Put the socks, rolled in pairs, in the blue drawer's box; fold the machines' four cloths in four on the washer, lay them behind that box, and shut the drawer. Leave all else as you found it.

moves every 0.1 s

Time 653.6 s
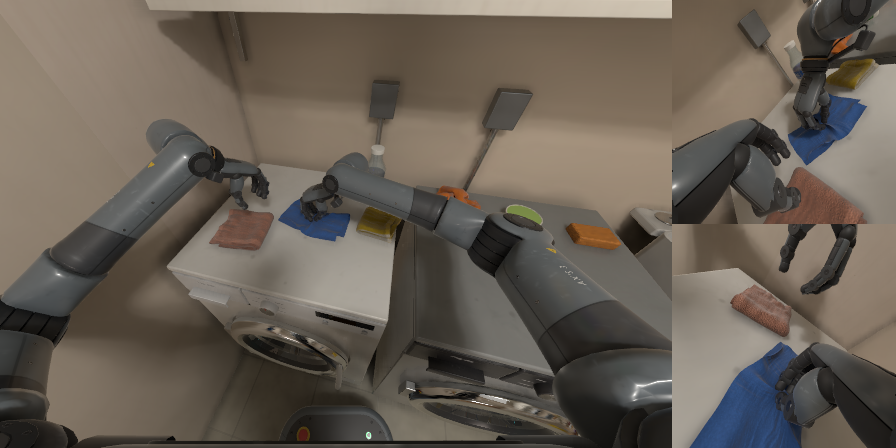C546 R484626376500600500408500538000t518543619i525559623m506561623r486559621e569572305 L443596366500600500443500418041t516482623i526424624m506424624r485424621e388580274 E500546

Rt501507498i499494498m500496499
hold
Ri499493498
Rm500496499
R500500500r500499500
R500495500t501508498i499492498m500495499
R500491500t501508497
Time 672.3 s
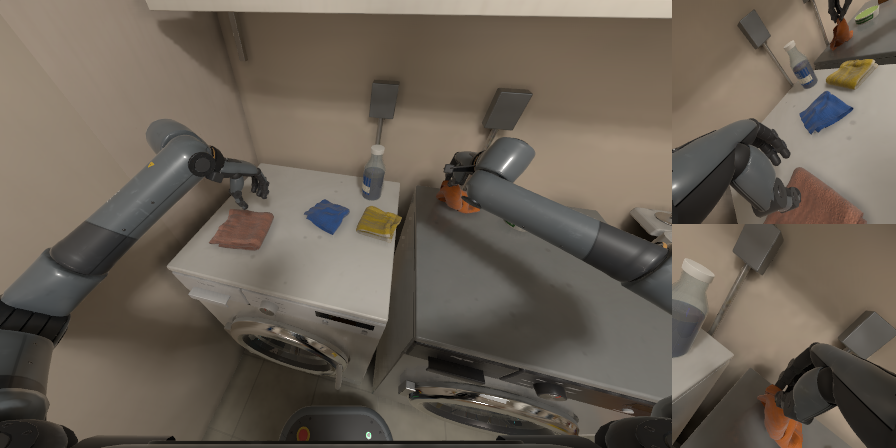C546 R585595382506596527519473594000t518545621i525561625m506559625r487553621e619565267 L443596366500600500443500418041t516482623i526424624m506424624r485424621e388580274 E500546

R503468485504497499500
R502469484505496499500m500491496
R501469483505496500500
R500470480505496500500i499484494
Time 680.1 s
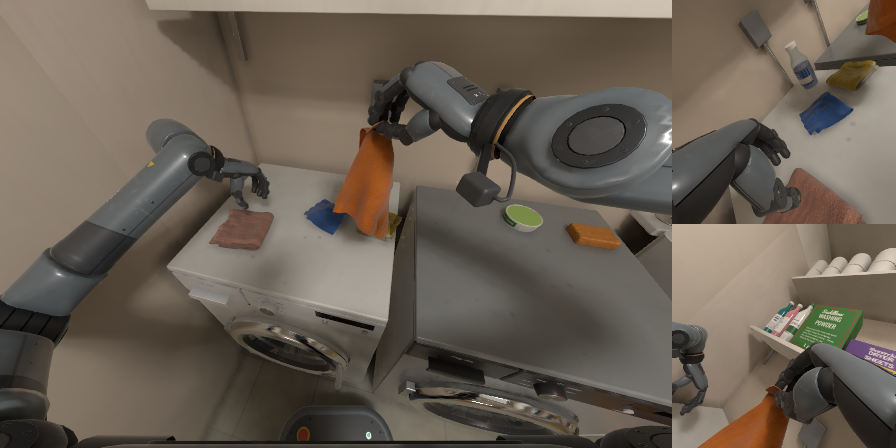C546 R517534333458566563464425555000t518545621i525561625m506559625r487553621e612509231 L445595366503600498445500417043t516483623i526423625m506423625r485423621e388581274 E500546

R497501506499506499500 L515485495494493489500
R495501505499505500500e485484502 L515486495494494488500t500502500
R496501506499505500500e487486504 L515486495494494488500
R497502507499506500500e485486503 L516486495494494488500
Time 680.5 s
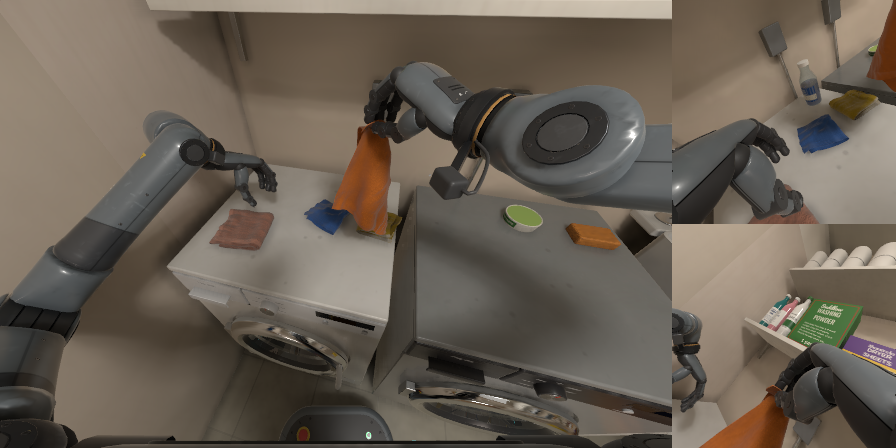C546 R516535336464567565468426559000t518545621i525561625m506559625r487553621e605501232 L452589363521597490453501411051t517487623i527420624m506419625r484419621e390582276 E500546

R497502507500506500500e484486502 L516486494494494488500
R496501506500506500500e484487502 L515487494494493489500
R496500506500505500500e485488503 L515487494494493489500
R497501506499505499500e485489503 L515486495494494488500
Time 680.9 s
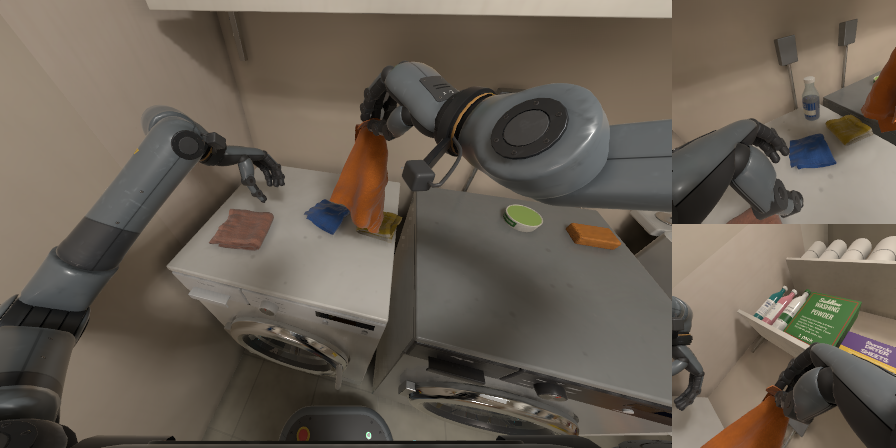C546 R515535339470568567473426562000t518545621i525561625m506559625r487553621e598495233 L459583360539591485463500407051t517487623i527420624m506419625r484419621e392584277 E500546

R497501506499506499500e486490504 L516486495495494488500
R497502506500506500500e487491505 L517487496497494488500
R497502506500505500500e491495508 L517487496498494489500
R496501506500505500500e496498511 L517487496497494489500
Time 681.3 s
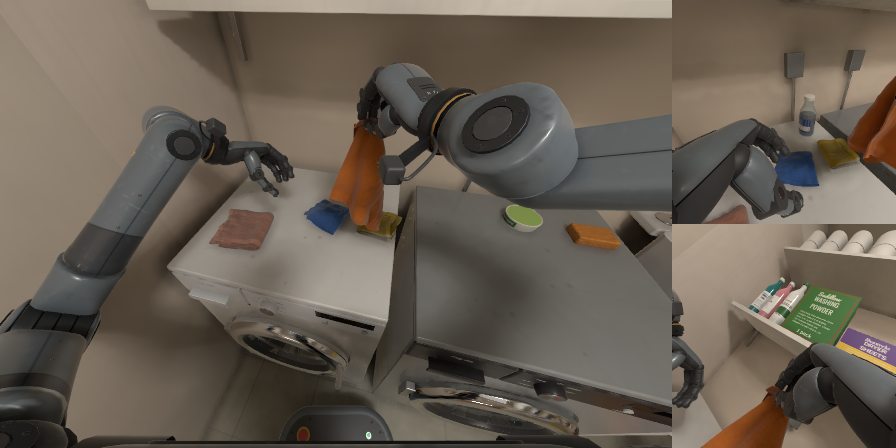C546 R514536341475568569477427565000t518545621i525561625m506559625r487553621e593492235 L466577359554583484470501405051t517487623i527420624m506419625r484419621e394587277 E500546

R497500506500506500500e498500513 L518486496497495488500
R497501506500506499500e498500514 L518486496497495488500
R496501506499505499500e498501515 L517487496497494489500
R496501506499505500500e499502514 L517487496498494489500
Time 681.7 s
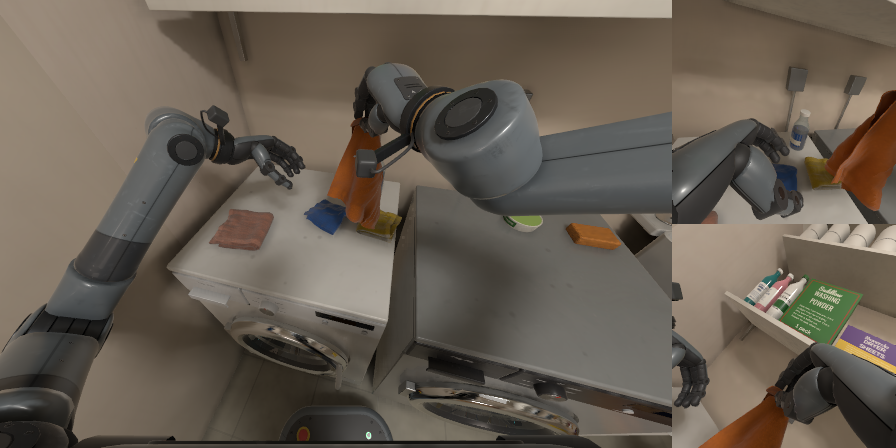C546 R512537344482569570482428567000t518545621i525561625m506559625r487553621e592492241 L474571357569571485479501402051t517487623i527419624m506419625r484419621e397591277 E500546

Re500502509 L517487496498494488500
R500500501 L517488496497495489500
L511492497498497494500
L504497498500499498500
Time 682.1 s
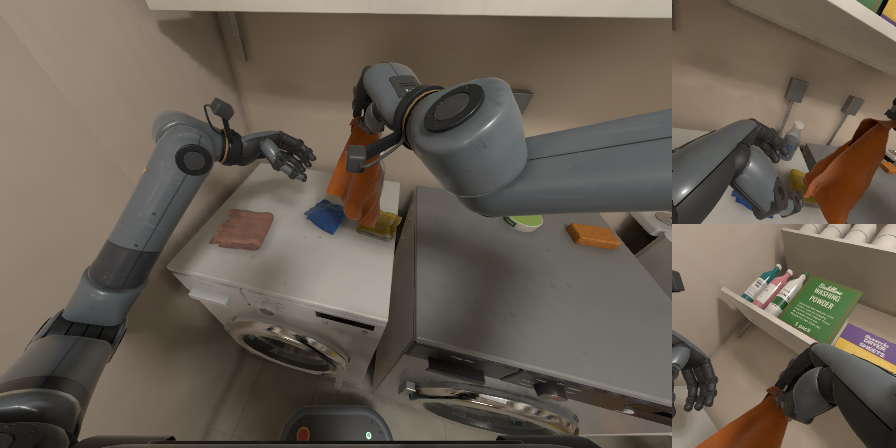C546 R512537345484570570485428568000t518545621i525561625m506559625r487553621e592492244 L482565355580559489487499401051t517487623i527419624m506419625r484419621e400594276 E500546

hold
hold
hold
hold
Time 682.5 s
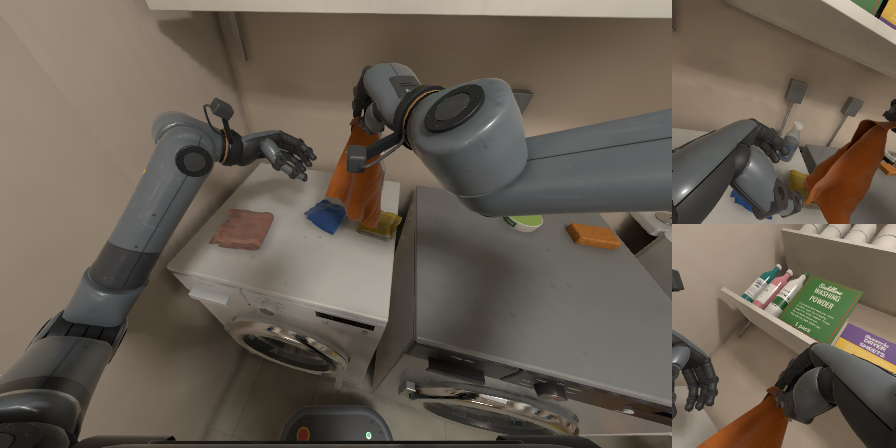C546 R512537345484570570485428568000t518545621i525561625m506559625r487553621e592492244 L482565355581558489487500401051t517487623i527419624m506419625r484419621e400594276 E500546

L500501500
hold
hold
hold
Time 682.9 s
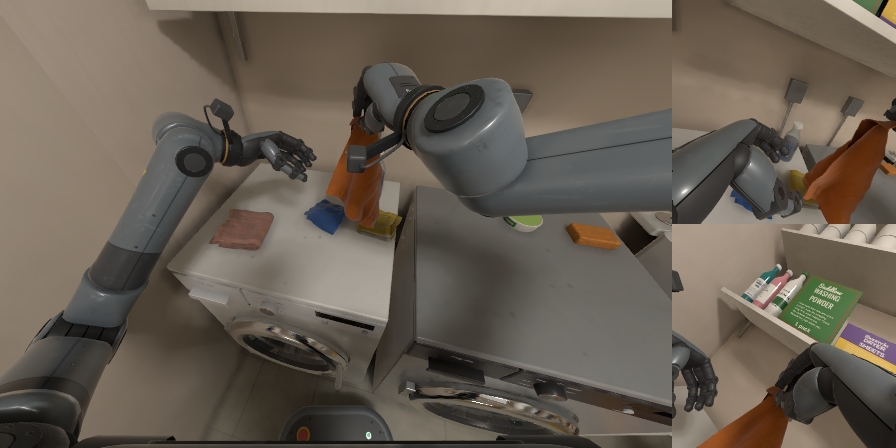C546 R512537345484570570485428568000t518545621i525561625m506559625r487553621e592492244 L482565355581558489487500401051t517487623i527419624m506419625r484419621e400595276 E500546

hold
hold
hold
L500500500
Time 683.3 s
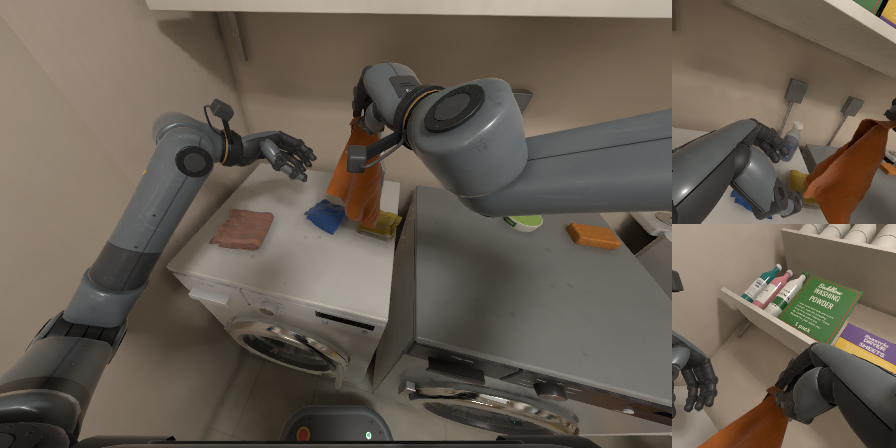C546 R512537345484570570485428568000t518545621i525561625m506559625r487553621e592492244 L482565355581558489487500401051t517487623i527419624m506419625r484419621e400595276 E500546

hold
hold
hold
hold
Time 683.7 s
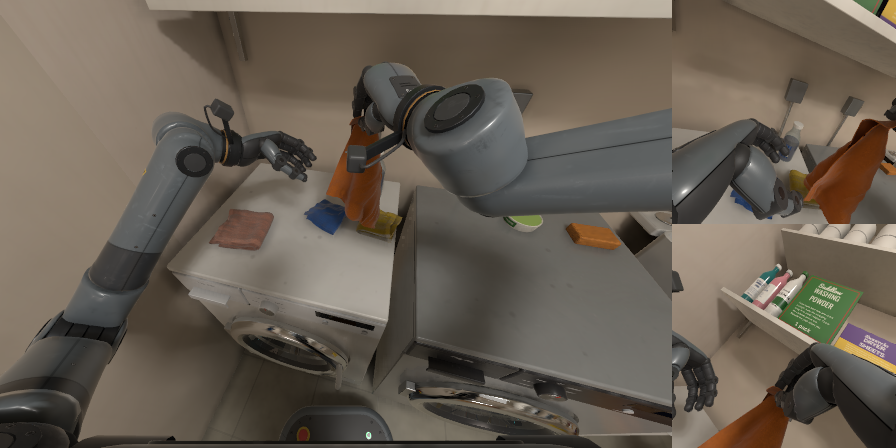C546 R512537345484570570485428568000t518545621i525561625m506559625r487553621e592492244 L482565355581558489487500401051t517487623i527419624m506419625r484419621e400595276 E500546

hold
hold
hold
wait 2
L509505495500498499500t500499500m500501500r500504500
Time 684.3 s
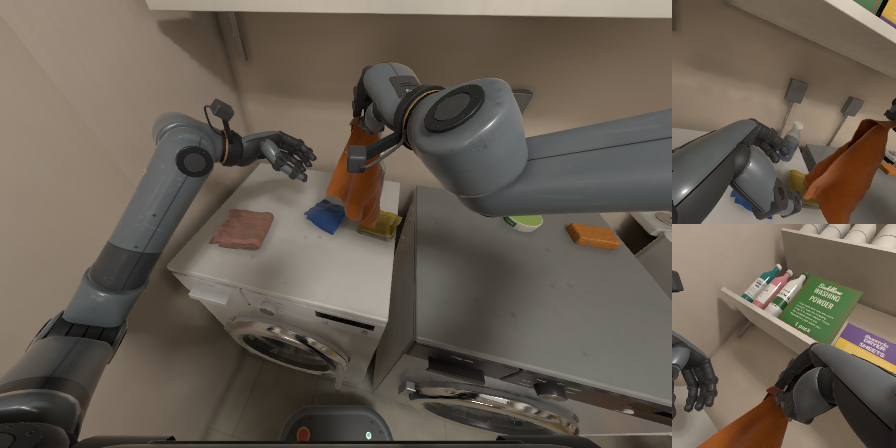C546 R512537345484570570485428568000t518545621i525561625m506559625r487553621e592492244 L482565355581558489487500401051t517487623i527419624m506419625r484419621e400595276 E500546

L519510490499497497500t500492500i500504500m500502500
L523511488499496496500t500497500i500502500r500502500
L522511489500496497500t500496500i500502500r500504500
L518510492t500489498i500506499m500504499r500505500
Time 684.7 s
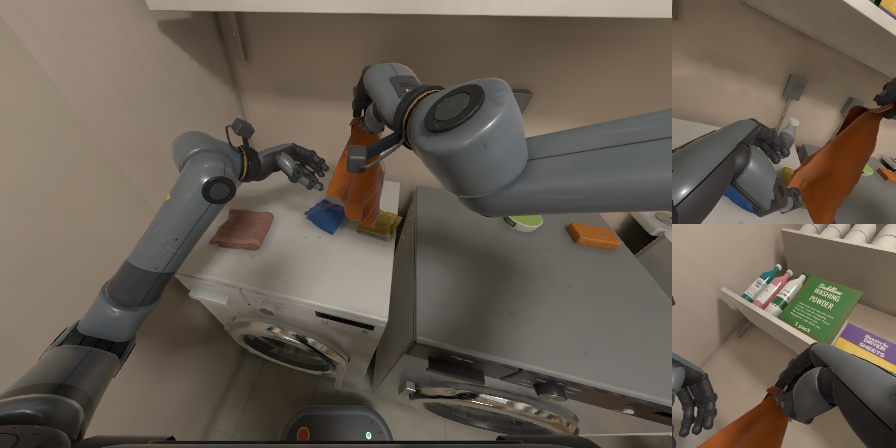C546 R512537345484570570485428568000t518545621i525561625m506559625r487553621e592492244 L491570351584554493492500400045t517483623i526422625m506421625r485423621e403600273 E500546

L514509496t500496500i500505500m500505500
L513508499t500497500r500504500
L513508500t500501501i500503501m500504501
L513508499t500501500i500500501m500500501r500502500
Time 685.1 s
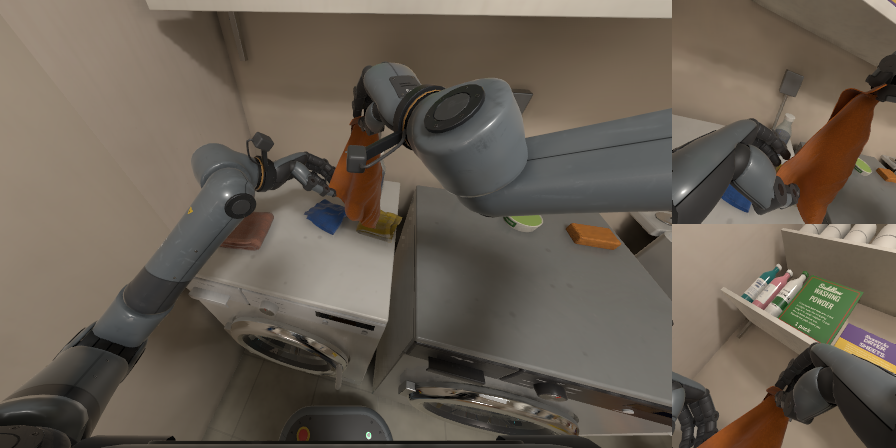C546 R512537345484570570485428568000t518545621i525561625m506559625r487553621e592492244 L497573350584554494493500400035t517478623i526427625m506426625r485428621e405602273 E500546

L511508499t501490498i500506499m500503499
L507505499t500499501i500502500m500503500
Lt500496499i500505499m500503499
Lt499504501i500499500m500501500
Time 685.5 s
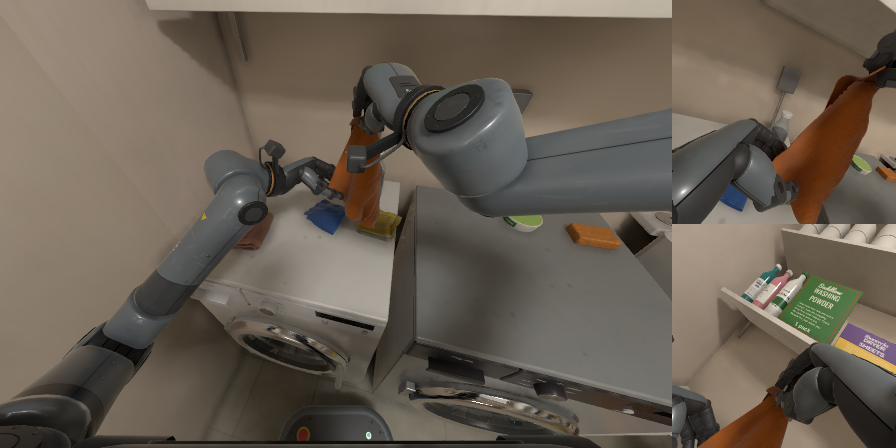C546 R512537345484570570485428568000t518545621i525561625m506559625r487553621e592492244 L500576350584554494493500400028t517474623i526430624m506429625r485429621e407603273 E500546

Lt500499500i500502500m500502500r500502500
Lt500498501i500503501m500504501r500505500
Li500504500m500505500
Lt500496500i500505500m500505500r500505500
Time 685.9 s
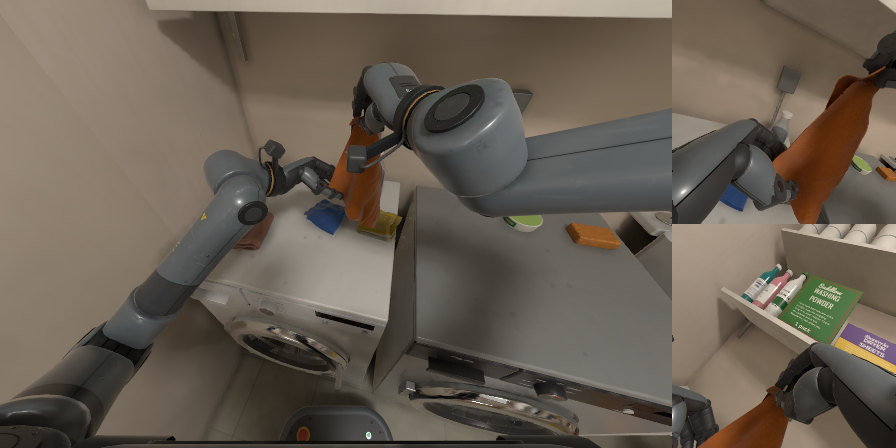C546 R512537345484570570485428568000t518545621i525561625m506559625r487553621e592492244 L500576350584554494493500400024t517473624i525433625m506432625r486432621e407603273 E500546

Lt500495500i499506500m500506500r500505500
Lm500505500r500505500
Lt500496500i499505500m500505500r500505500
Lt500496500i499506500m500506500r500505500
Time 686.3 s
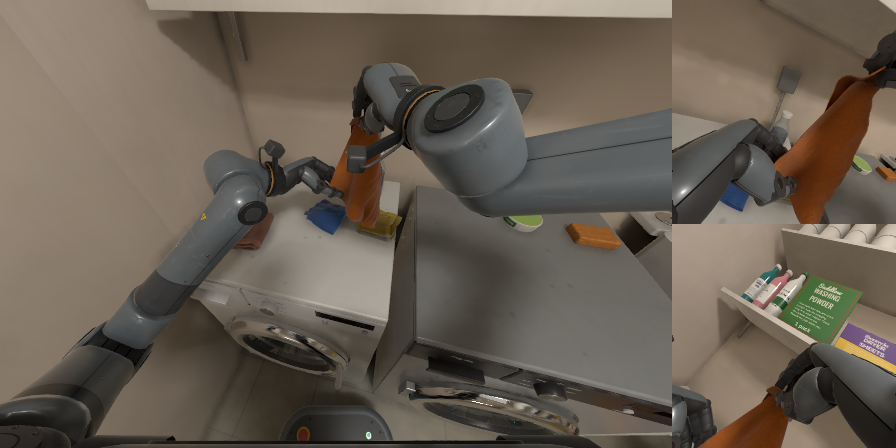C546 R512537345484570570485428568000t518545621i525561625m506559625r487553621e592492244 L500576350584554494493500400012t517468624i525440625m506439625r486439621e407603273 E500546

Lt500496500i499506500m500505500r500505500
Lt500495500i499506500m500506500r500505500
Lt500495500i499507500m500506500r500505500
Lt500495500i499507499m500506500r500505500
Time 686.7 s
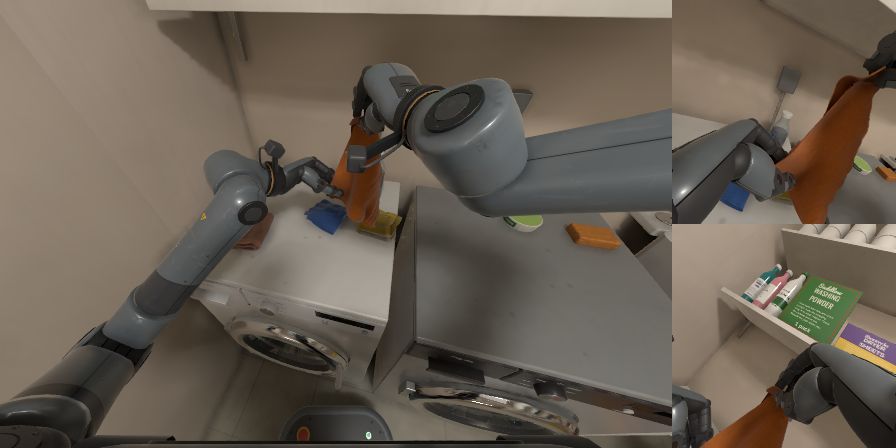C546 R512537345484570570485428568000t518545621i525561625m506559625r487553621e592492244 L500576350584554494493500400001t517463624i524446625m506446625r487445621e407603273 E500546

Lt500495500i499506499m500506500r500505500
Lm500506499r500505500
Lt501486496i499509497m500505498r500505500
Lt502476491i499515494m500507496
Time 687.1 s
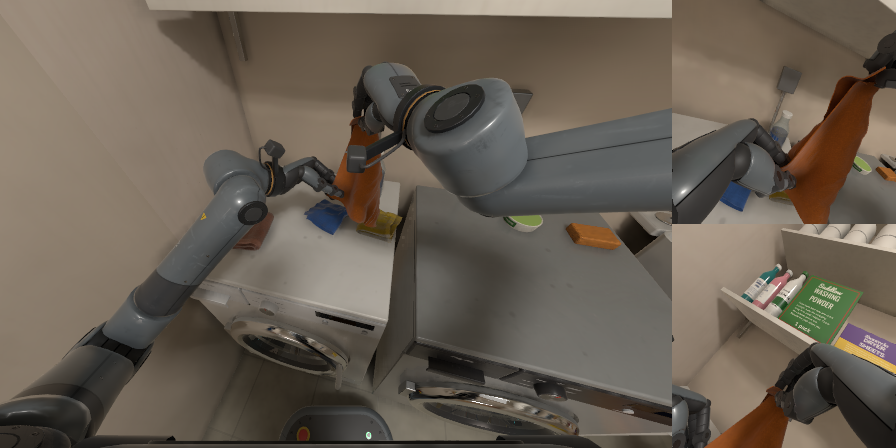C546 R512537345484570570485428568000t518545621i525561625m506559625r487553621e592492244 L500576350584554494493500400000t517464625i524448625m506449626r487450621e407603273 E500546

Lt504468486i498519491m500509494
hold
hold
hold
Lm500510495
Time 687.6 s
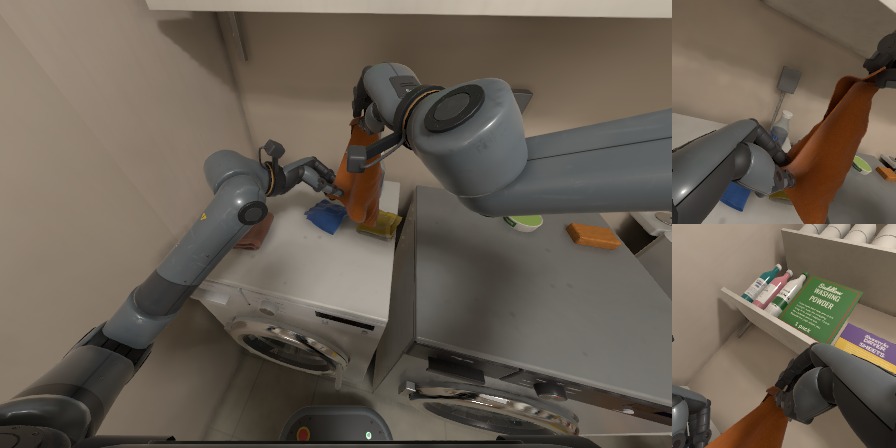C546 R512537345484570570485428568000t518545621i525561625m506559625r487553621e592492244 L500576350584554494493500400000t516463625i524448625m506449625r487453621e407603273 E500546

hold
Re503502503
Re510509510
R499500499e516515515
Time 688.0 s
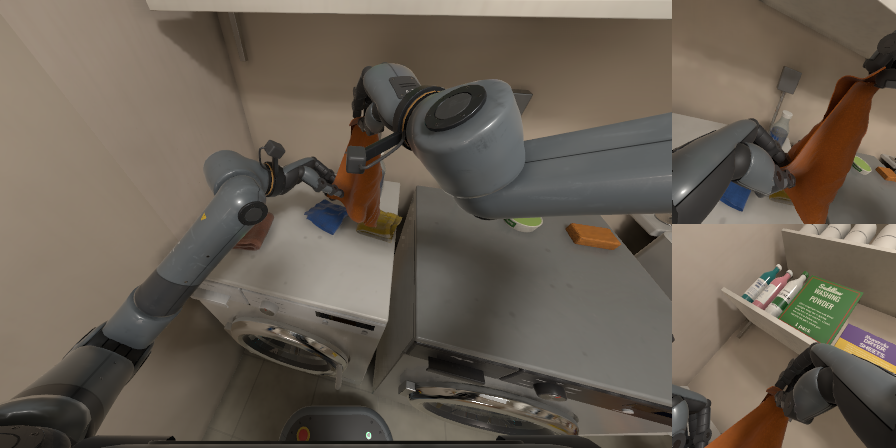C546 R512537345484570570485428568000t518545621i525561625m506559625r487553621e594494246 L500576350584554494493500400000t516463625i524448625m506449625r487453621e407603273 E500546

Re517518516
Re516518516
Re514517515
Re512517513
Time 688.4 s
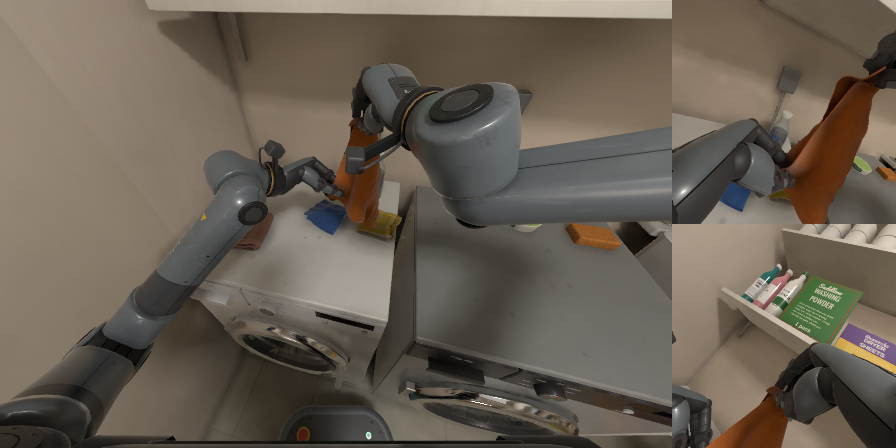C546 R512537345484570570485428568000t518545621i525561625m506559625r487553621e601501252 L500576350584554494493500400000t516463625i524448625m506449625r487453621e407603273 E500546

Re510517512
Re509516511
Re508515511
Re507516511
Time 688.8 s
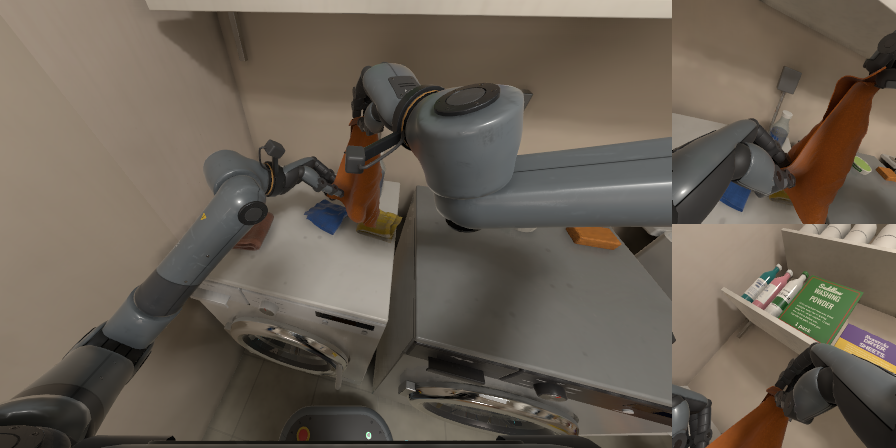C546 R512537345484570570485428568000t518545621i525561625m506559625r487553621e605508257 L500576350584554494493500400000t516463625i524448625m506449625r487453621e407603273 E500546

Re507516510
R499500500e506515509
Re505515509
Re505514508
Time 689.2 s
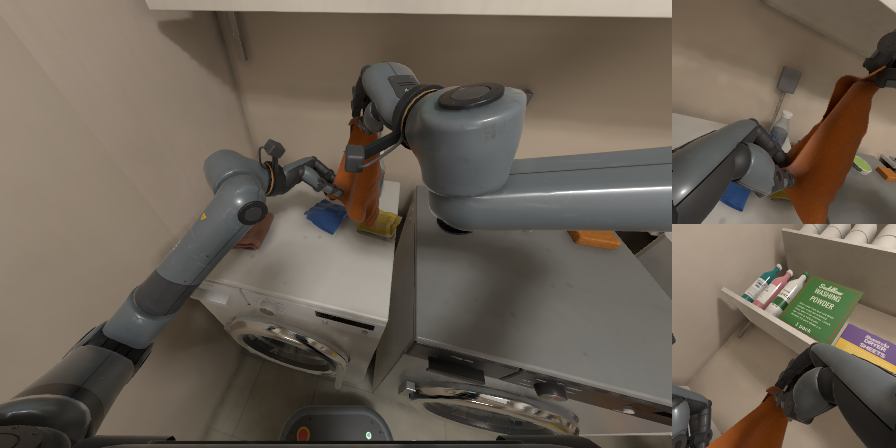C546 R512537345485570570485428568000t518545621i525561625m506559625r487553621e607515261 L500576350584554494493500400000t516463625i524448625m506449625r487453621e407603273 E500546

hold
hold
hold
hold
hold
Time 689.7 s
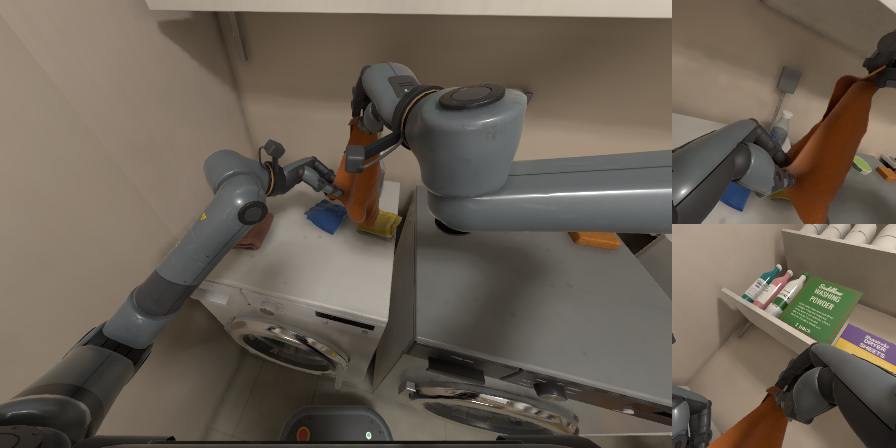C546 R512537345484570570485428568000t518545621i525561625m506559625r487553621e608517263 L500576350584554494493500400000t516463625i524448625m506449625r487453621e407603273 E500546

hold
hold
L492494502501501504500
L485488504501502508500
L482486505501503509500
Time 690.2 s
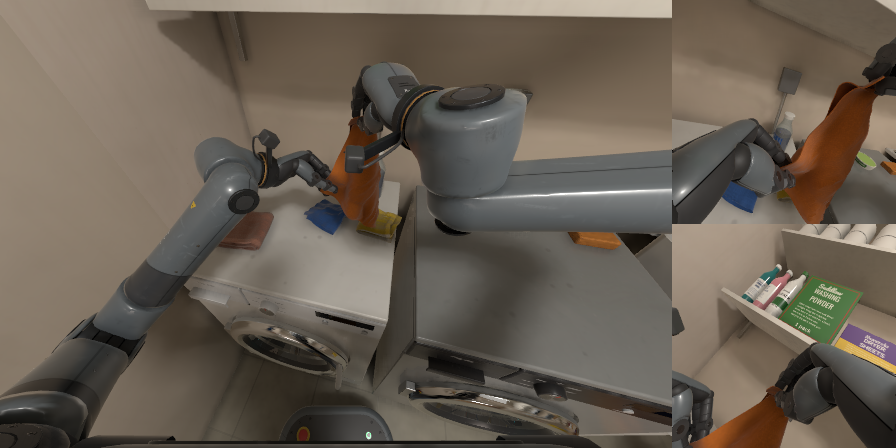C546 R512537345484570570485428568000t518545621i525561625m506559625r487553621e608517263 L496573351579560493491500400000t516463625i524448625m506449625r487453621e405600276 E500546

L482487505501503510500
L482487505501502510500
L482487505501502510500
L482487505501503510500
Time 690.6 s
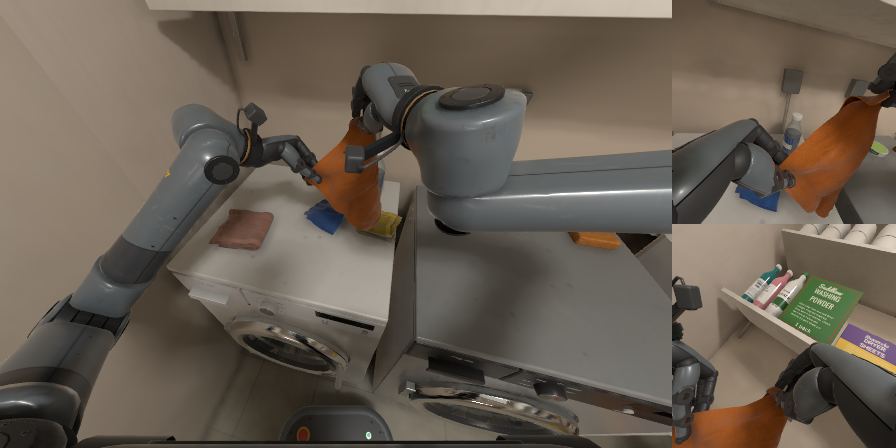C546 R512537345484570570485428568000t518545621i525561625m506559625r487553621e608517263 L488568353569572491487500401000t516463625i524448625m506449625r487453621e401591280 E500546

L483486504502503510500
L487485502505501510500
Rm500491496 L491484499509499510500
R501499499 L492483497510498510500
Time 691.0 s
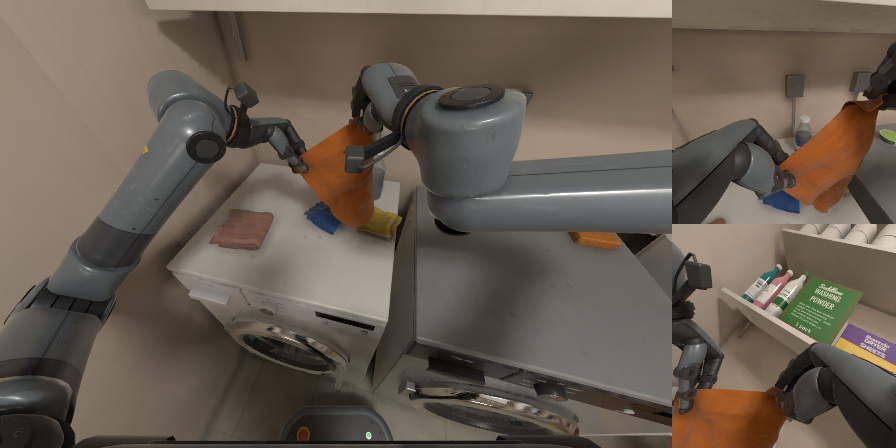C546 R512537345484570570485428568000t518545621i525561625m506559625r487553621e608517262 L482561354557582498486507401000t516463625i524448625m506449625r487453621e398583283 E500546

L492482497510498509500
L492483497510499509500
L492483497511499510500
Rt501508496i499489496m500495497r500503500 L493483497511498510500
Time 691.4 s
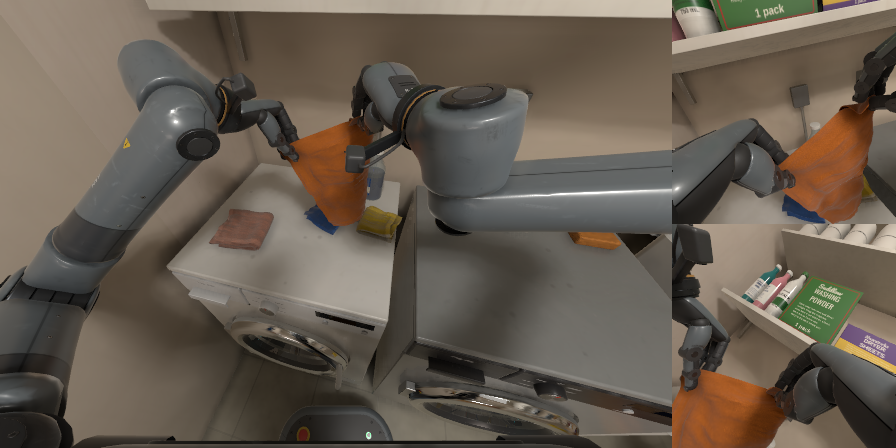C546 R512537345484570570485428568000t518545621i525561625m506559625r487553621e608517262 L478554353545588513487521403000t516463625i524448625m506449625r487453621e395577284 E500546

R500500500t499494501i500498499m500501499r499508500 L493483497510498510500
Rt499485503i500504500m500506500r499511500 L493483497510499510500
Rt498487503i500501500m500502500r499506500 L493484498509499509500
Rt499485502i501508500m500507500r499508500 L495491499506499505500
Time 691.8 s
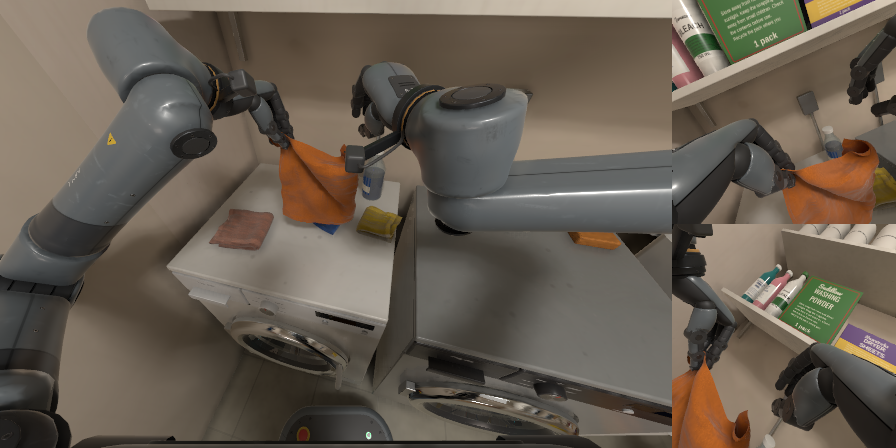C546 R512537345484570570485428568014t517532623i525562625m506563625r486563621e608517262 L474547352532591527485533407000t516463625i524448625m506449625r487453621e393571285 E500546

Rt500487501i501510500m500510500r499510500 L498497499
Rt500484500i501515500m500514500r499513500
Ri501512500m500512500r499511500
Rr499507500
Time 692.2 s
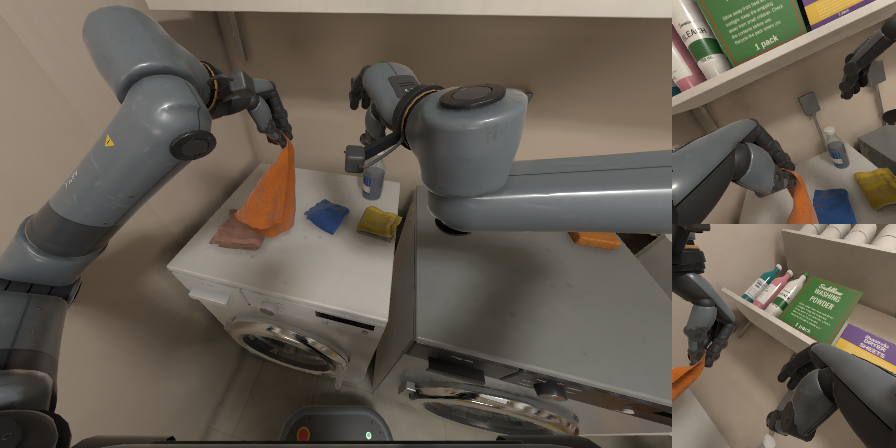C546 R512537345484570570485428568044t517517623i526577625m506577625r485576621e608517262 L474547352532591528485534407000t516463625i524448625m506449625r487453621e393571285 E500546

hold
hold
Rr500501500
hold
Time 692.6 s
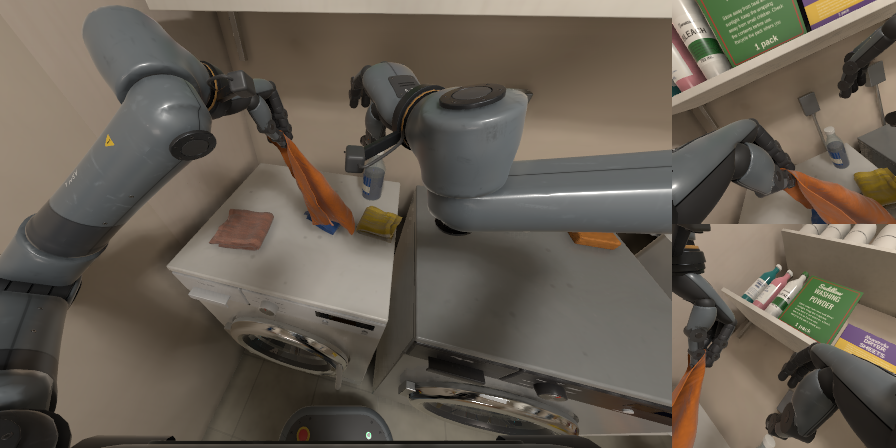C546 R512537345484570570485428568047t517515623i526578624m506579624r485578621e608517262 L474547352532591528485534407000t516463625i524448625m506449625r487453621e393571285 E500546

hold
L500500500
hold
hold
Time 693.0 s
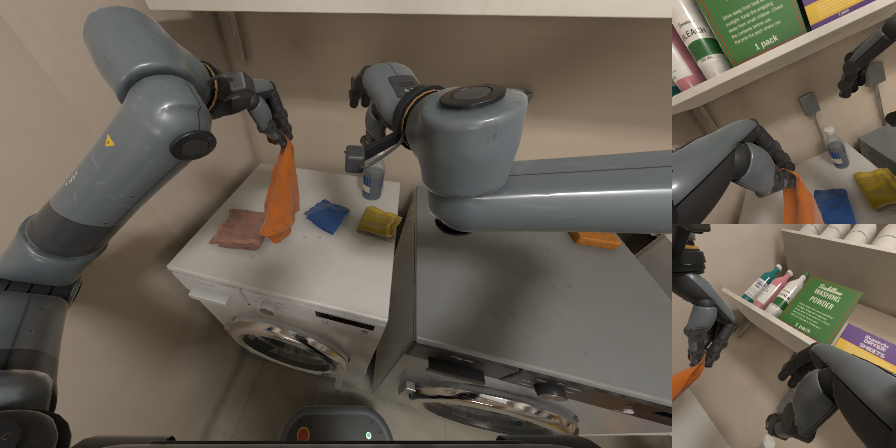C546 R512537345484570570485428568047t517515623i526578624m506579624r485579621e608517262 L474547352532591528485534407000t516463625i524448625m506449625r487453621e393571285 E500546

L499500501
L495500507
L491500514
L489500518
